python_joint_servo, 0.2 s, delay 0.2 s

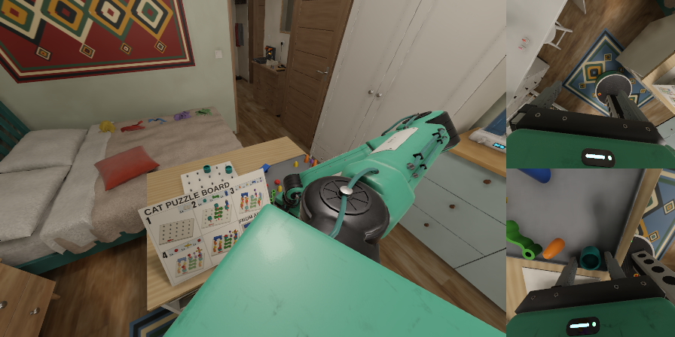R joints 82 109 -131 134 -127 55 -46, 206 -471 35, 1 1 -100, -99 15 -1, 54. L joints 141 67 -125 99 110 -100 28, 518 460 447, 0 0 -100, 0 -100 0, 110. Torso joints 737. Base. Head -55 43. Camera 100 -68 696, 42 -60 -68, -82 -57 0
right.servo_j([1.438, 1.911, -2.289, 2.345, -2.208, 0.961, -0.800])
right.gripper.move(0.054)
left.servo_j([2.463, 1.172, -2.186, 1.727, 1.917, -1.745, 0.482])
left.gripper.move(0.110)
torso.move(0.737)
base.move(0.000, 0.000, 0.000)
head.move(-0.961, 0.751)

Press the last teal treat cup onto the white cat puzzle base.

right.servo_j([1.438, 1.909, -2.289, 2.345, -2.206, 0.962, -0.800])
right.gripper.move(0.004)
